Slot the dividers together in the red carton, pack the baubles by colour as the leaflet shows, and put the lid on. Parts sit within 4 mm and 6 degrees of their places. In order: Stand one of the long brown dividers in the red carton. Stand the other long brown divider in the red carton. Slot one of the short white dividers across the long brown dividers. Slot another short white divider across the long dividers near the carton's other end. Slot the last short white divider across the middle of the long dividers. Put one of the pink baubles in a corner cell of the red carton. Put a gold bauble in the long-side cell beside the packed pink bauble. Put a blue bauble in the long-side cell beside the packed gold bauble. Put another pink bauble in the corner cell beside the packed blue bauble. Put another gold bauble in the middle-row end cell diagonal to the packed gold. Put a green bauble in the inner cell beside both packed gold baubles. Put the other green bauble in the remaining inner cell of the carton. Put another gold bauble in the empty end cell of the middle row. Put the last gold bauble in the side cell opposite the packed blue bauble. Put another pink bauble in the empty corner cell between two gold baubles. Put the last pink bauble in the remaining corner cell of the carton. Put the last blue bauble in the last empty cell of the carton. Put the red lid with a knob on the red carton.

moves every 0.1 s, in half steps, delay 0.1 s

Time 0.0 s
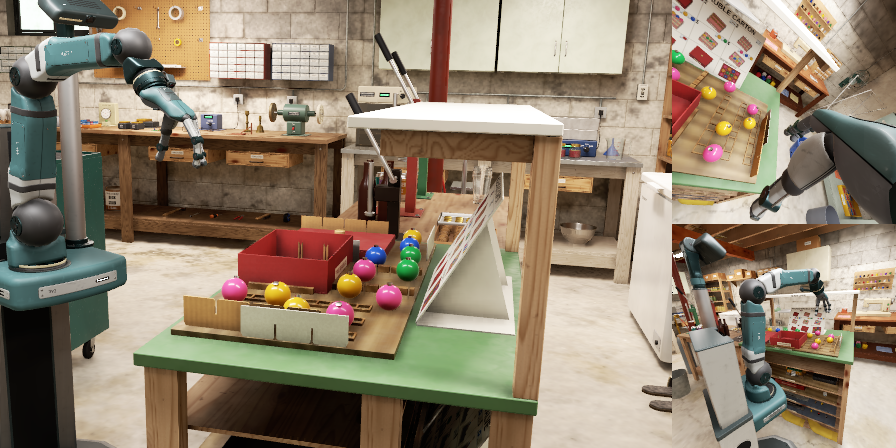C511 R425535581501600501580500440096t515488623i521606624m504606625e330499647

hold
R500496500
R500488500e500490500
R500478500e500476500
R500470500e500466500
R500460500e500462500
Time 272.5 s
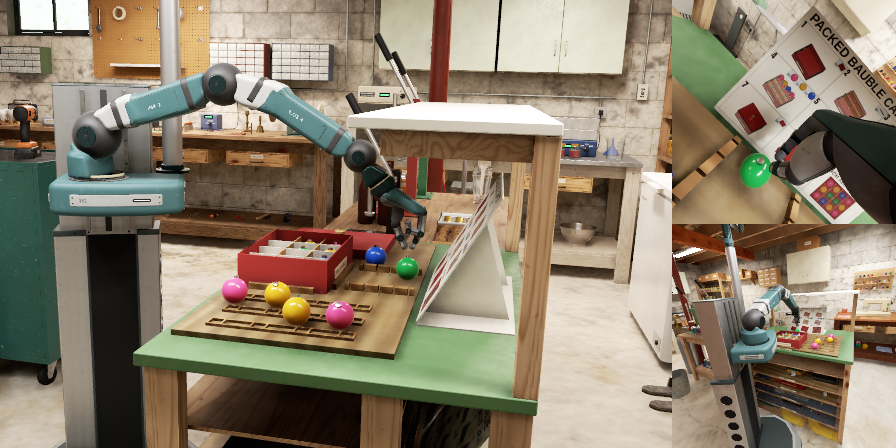C511 R546584639504600500599496484000t516538624i517552624m506544566e434496653

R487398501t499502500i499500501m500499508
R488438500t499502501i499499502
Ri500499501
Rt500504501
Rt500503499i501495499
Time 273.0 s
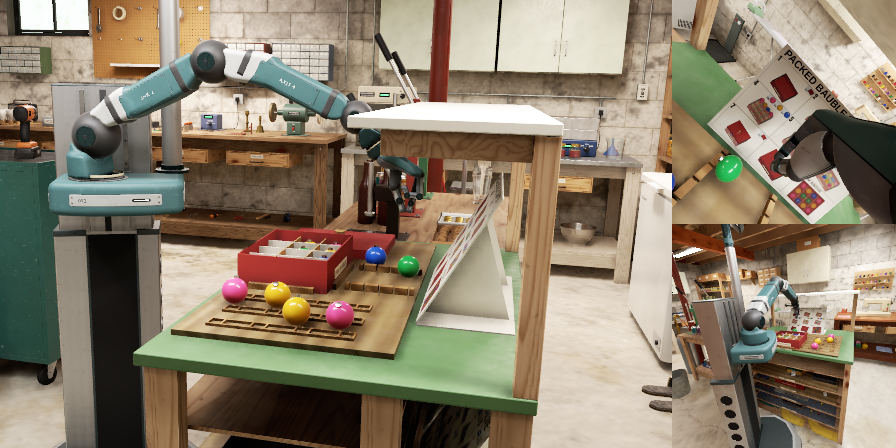C511 R543567639504600499599496484000t515539625i517552626m506543574e430488654

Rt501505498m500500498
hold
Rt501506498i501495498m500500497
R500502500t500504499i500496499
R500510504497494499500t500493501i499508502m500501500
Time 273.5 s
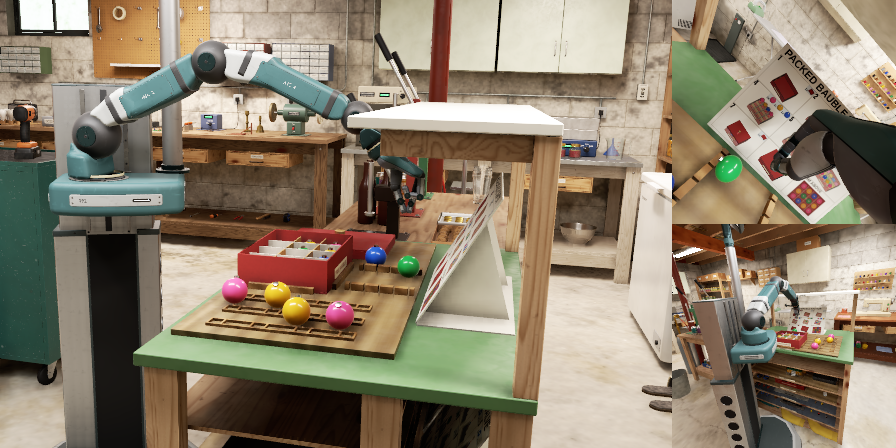C511 R543567639503600500599497484000t515540624i517551625m506543572e430488654

R501522509492488498500t500476501i498526502m500500502
R500536516488482495500t500470500i498532500m500500503
R502546522484478496500t500473499i499527499
R503552524482476497500i500519497
R504554523481476495500i500507498
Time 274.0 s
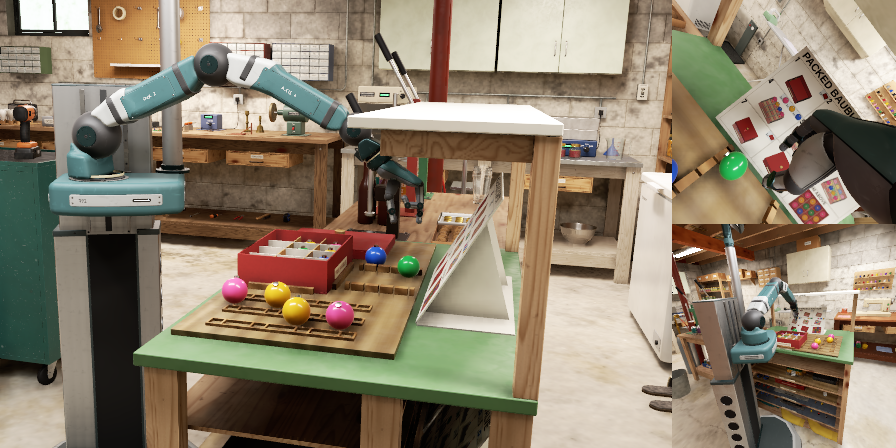C511 R544578644507599488600493502040t515509625i515585627m506543574e432491656

R502554522481476495500
R503552524481476495500
R503550524481478495500
R502544520484480496500
R501532513488486495500
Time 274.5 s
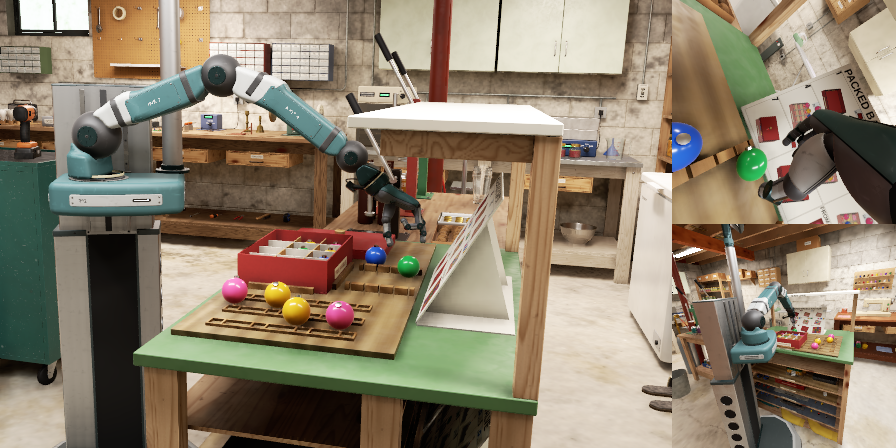C511 R545590648515595474597491523043t515506624i515586626m506543574e435497658

R499520510494492497500
R499510505497496499500
hold
hold
hold
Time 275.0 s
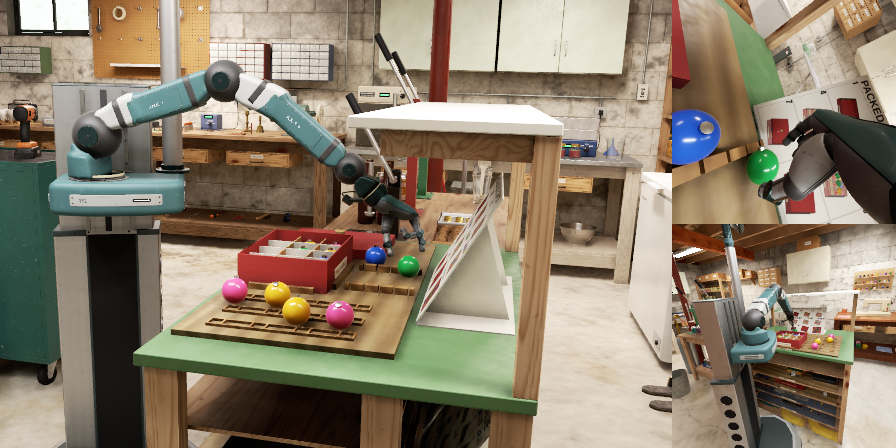C511 R545594650518594471595491529043t515506624i515586626m506543574e436498659

hold
R502510499
R502520496
R504526495
R504526495
R502526496
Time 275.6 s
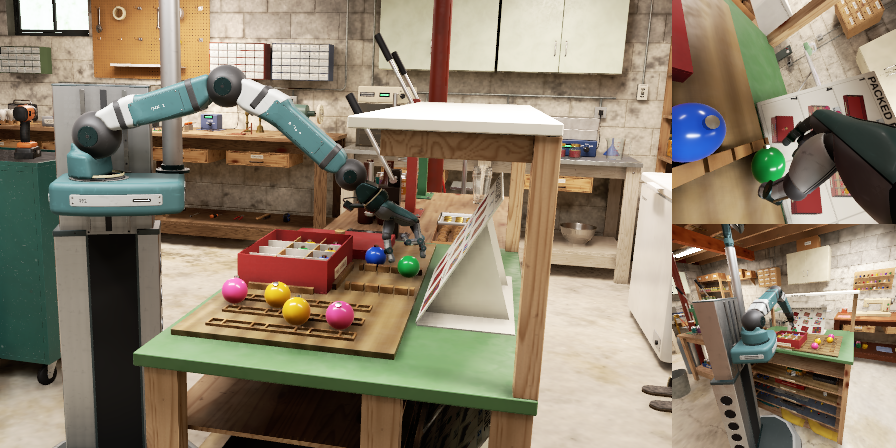C511 R546600649518594471595491529043t515506624i515586626m506543574e437502659

R501522497
R501512497
hold
hold
R498500501500500500500
hold
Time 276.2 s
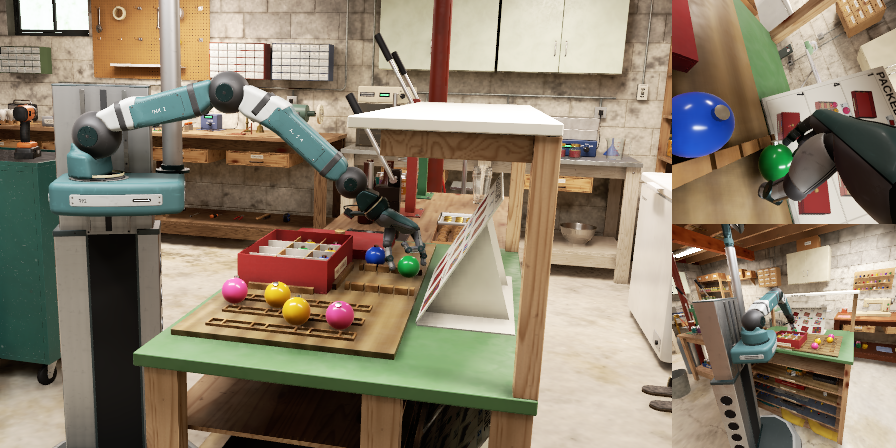C511 R546603649518594471595491529043t515506624i515586626m506543574e438505658

hold
Rt500506500i500496500
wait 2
Rt500504500i500496500
Rt500503500i500496500
Rt500503500i500496500
Rt500503500i500495500
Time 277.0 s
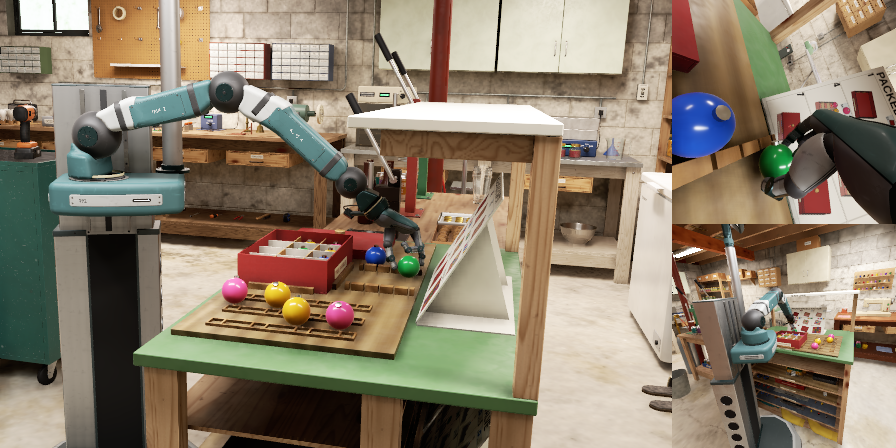C511 R546603649518594471595491529033t515513624i515580626m506543574e438505658

Rt500502500i500497500
Rt501505500i501495500m500500497
hold
Rt501507499i501494499m500500497
Rt500506499m500500497
Rm500500497
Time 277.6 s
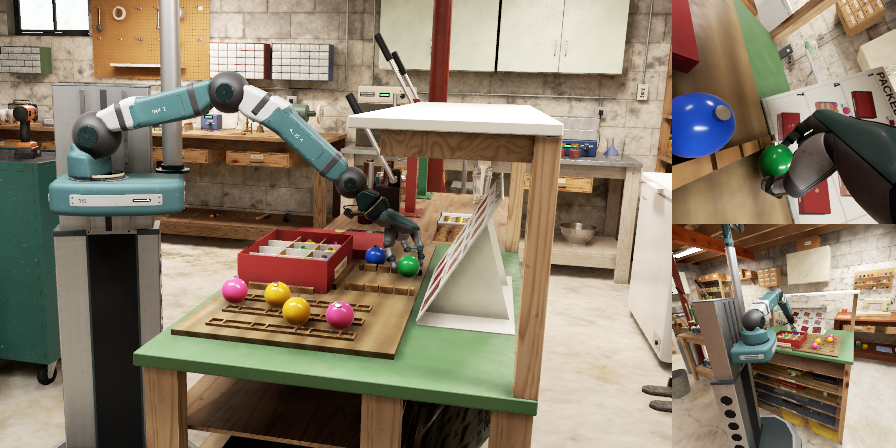C511 R546603649518594471595491529032t515514624i515579625m506543570e438505658

Rm500500497
Rt500506500m500500497
hold
hold
R498494497503506498500
R497492495510510497500
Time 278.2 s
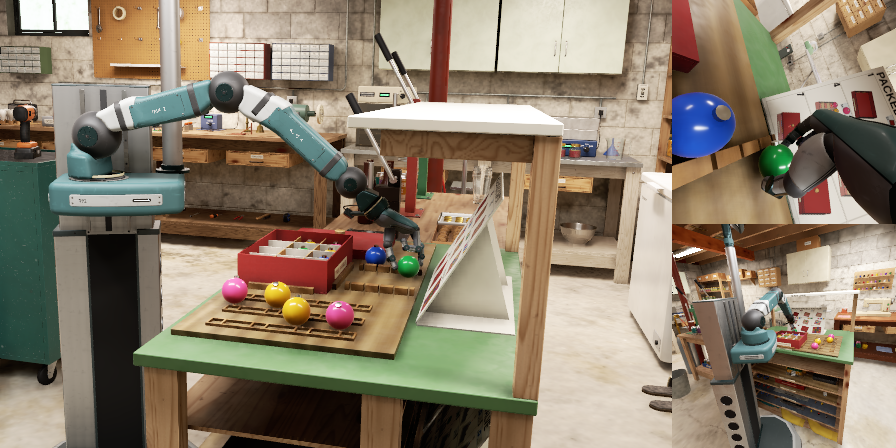C511 R546602648518594472596490527032t515514624i515579625m506543566e438504658

R496490493514516496500
R494492490519522496500
R491496489523524496500
R491498489523524496500
R491498489523524496500
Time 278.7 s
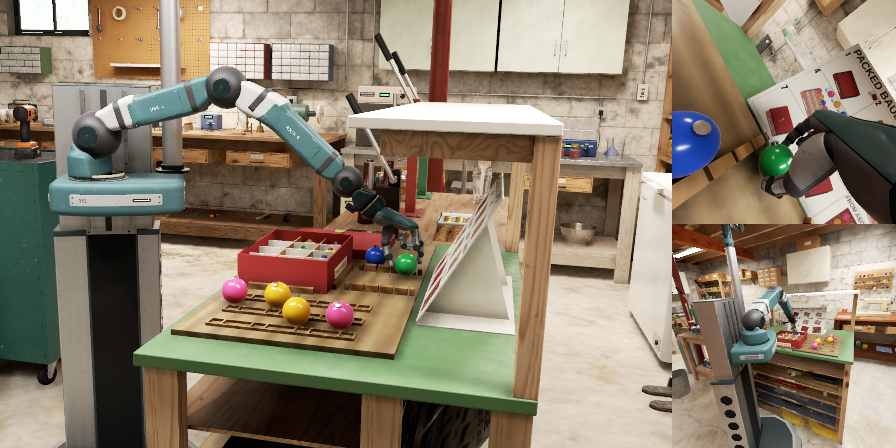C511 R545601647517597486598483506032t515514624i515579625m506543566e437501656

R493498488522524494500
R491500489522524494500
R491500489522524494500
R491500489523524496500
R491500489523524496500
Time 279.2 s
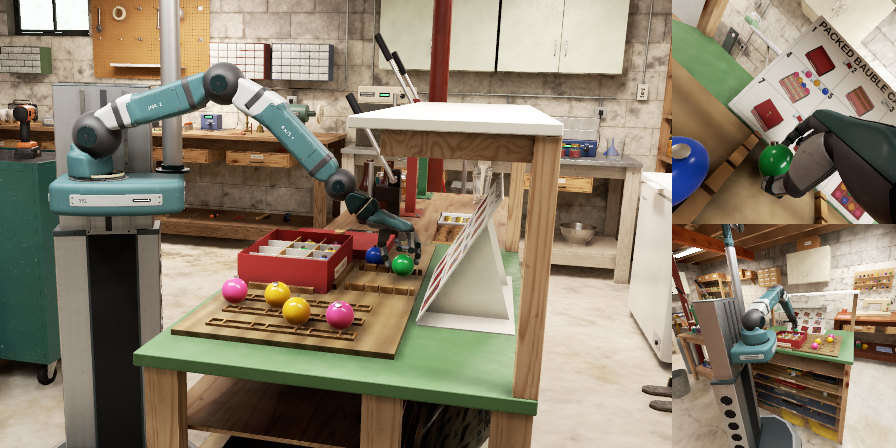C511 R543601644521598503596480479032t515514624i515579625m506543566e436499654

R490500487522522494500
R491500489522522494500
R489500490524524493500
R488500488524524493500
R488502488522522494500
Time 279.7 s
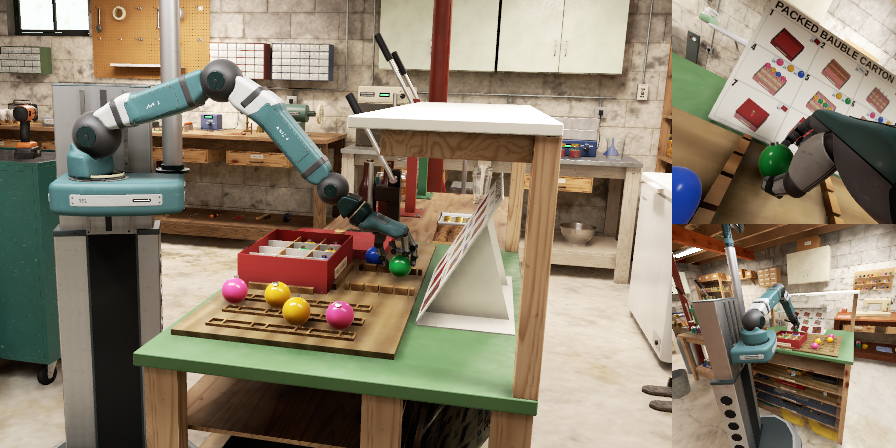C511 R540601642529594519587482454032t515514624i515579625m506543566e434498653

R491502489522522494500
R491504489522522494500
R490504492520520495500
R491506493514514496500
R495508496510508497500
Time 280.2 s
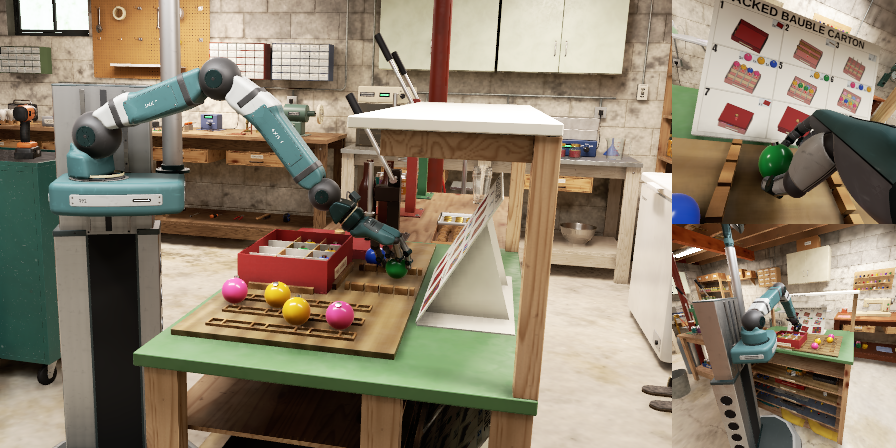C511 R538602640538587530576488436032t515514624i515579625m506543566e434497651

hold
hold
R499500498500500500500
hold
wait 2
Rt500503500i500497500
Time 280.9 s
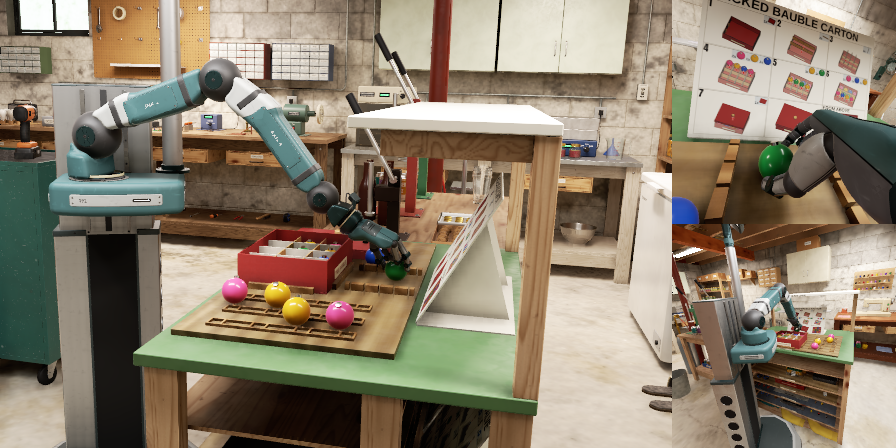C511 R538602640539587531575489435034t515513625i515579625m506543566e434498651

Rt499500500i500499500
Rt500498500i500502500
Rt500496500i500504500
Rt500493500i500508500m500500502
Rm500500505
Rt500496500i500504500m500500506
Rt500499500m500500505
Rm500500503
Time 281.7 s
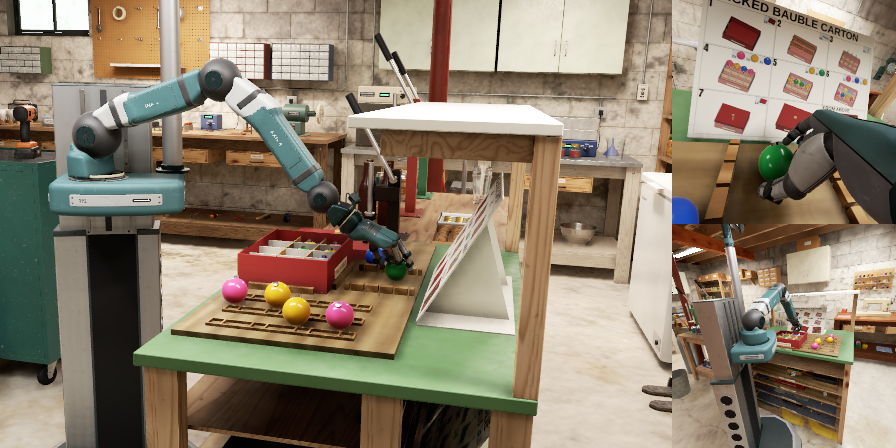C511 R538602640539587531575489435044t515506625i515587625m506543572e434498651

Rm500500502
R500498500499500503500
R500498500500498507500
R503498501499496514500
R507498500499494522500
R507498500498492529500
